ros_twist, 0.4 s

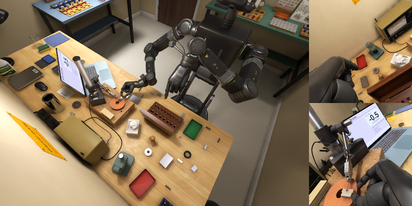R 558 -356 882, 89 1 -46, 2 -100 0, 5, tips 15 33 124, 15 61 126, 7 43 74, -10 40 66, -21 39 59. L 503 -31 1151, 0 0 -100, -100 0 0, 72, tips 15 12 123, 15 -105 124, 6 -44 74, -10 -40 66, -21 -39 60. Base. Camera 926 139 1712, -45 -29 -84, -59 80 4

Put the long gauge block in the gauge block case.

right_twist: {linear: {x: 0.026, y: -0.001, z: -0.007}, angular: {x: 0.00, y: 0.00, z: 0.00}}
right_gripper: {position: 0.005}
right_thumb: {thumb_x: 0.000, thumb_y: 0.000, thumb_z: 0.000}
right_index: {index_x: 0.000, index_y: 0.000, index_z: 0.000}
right_middle: {middle_x: 0.000, middle_y: 0.000, middle_z: 0.000}
right_ring: {ring_x: 0.000, ring_y: 0.000, ring_z: 0.000}
right_little: {little_x: 0.000, little_y: 0.000, little_z: 0.000}
left_twist: {linear: {x: 0.000, y: 0.000, z: 0.000}, angular: {x: 0.00, y: 0.00, z: 0.00}}
left_gripper: {position: 0.071}
left_thumb: {thumb_x: 0.000, thumb_y: 0.000, thumb_z: 0.000}
left_index: {index_x: 0.000, index_y: 0.000, index_z: 0.000}
left_middle: {middle_x: 0.000, middle_y: 0.000, middle_z: 0.000}
left_ring: {ring_x: 0.000, ring_y: 0.000, ring_z: 0.000}
left_little: {little_x: 0.000, little_y: 0.000, little_z: 0.000}
cmd_vel: {linear: {x: 0.000, y: 0.000}, angular: {z: 0.000}}
